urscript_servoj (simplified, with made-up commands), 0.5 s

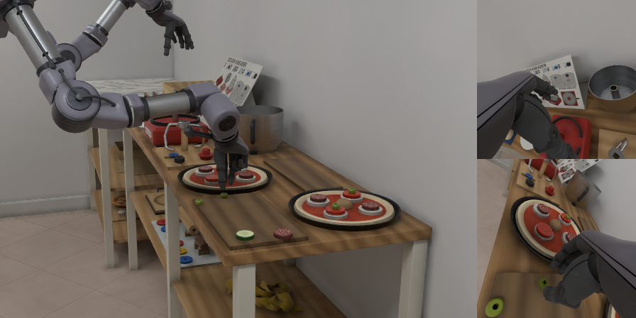R joints 12 33 81 61 -71 -53, 497 -419 54, 0 0 -100, 71 71 0, 29, tips 15 24 125, 22 69 125, 5 69 125, -11 40 66, -27 37 59. L joints 41 -12 97 155 95 -164, 650 114 344, 13 -2 -99, -91 -39 -11, 96, tips 15 12 123, 26 -105 124, 5 -106 125, -16 -106 122, -40 -102 103. Torso joints 577. Base. Camera -282 -1669 512, 53 81 -26, 84 -55 0
right: servoj([0.2035, 0.5688, 1.4212, 1.0655, -1.2367, -0.9328])
right: rq_move(177)
right: set_thumb([0.015, 0.024, 0.125])
right: set_index([0.022, 0.069, 0.125])
right: set_middle([0.005, 0.069, 0.125])
right: set_ring([-0.011, 0.040, 0.066])
right: set_little([-0.027, 0.037, 0.059])
left: servoj([0.7116, -0.2148, 1.6945, 2.7045, 1.6614, -2.8541])
left: rq_move(0)
left: set_thumb([0.015, 0.012, 0.123])
left: set_index([0.026, -0.105, 0.124])
left: set_middle([0.005, -0.106, 0.125])
left: set_ring([-0.016, -0.106, 0.122])
left: set_little([-0.040, -0.102, 0.103])
set_torso([0.577])
set_base([0.000, 0.000, 0.0000])

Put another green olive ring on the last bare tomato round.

right: servoj([0.2039, 0.5468, 1.3835, 1.0535, -1.2151, -0.9642])
right: set_thumb([0.015, 0.024, 0.124])
right: set_index([0.023, 0.069, 0.125])
right: set_ring([-0.012, 0.040, 0.065])
set_base([0.000, 0.000, -0.0002])
